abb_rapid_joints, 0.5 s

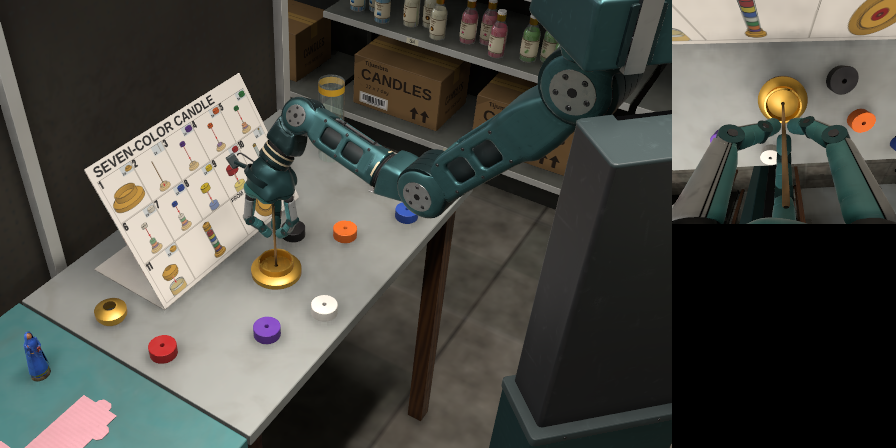R joints -40 32 71 33 -83 120, 430 367 115, 1 -2 -100, 19 -98 3, 10, tips 0 -13 152, 12 7 152, -11 7 152. Torso joints 812. Base. Camera -740 526 1114, 74 -18 -64, -22 -98 1
MoveAbsJ [-39.9,31.8,70.6,33.4,-82.8,120.4], vmax, fine, tool0;
g_MoveTo 10.3;
Set_thumb [0.0,-13.5,152.4];
Set_index [11.8,6.8,152.2];
Set_middle [-11.5,6.6,152.3];
Set_torso [812.2];
Set_base [0.0,0.0,0.0];

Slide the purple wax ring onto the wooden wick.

g_MoveTo 23.9;
Set_thumb [0.0,-20.0,152.4];
Set_index [17.8,10.4,152.3];
Set_middle [-17.4,10.4,152.4];
Set_base [-0.1,0.0,0.0];
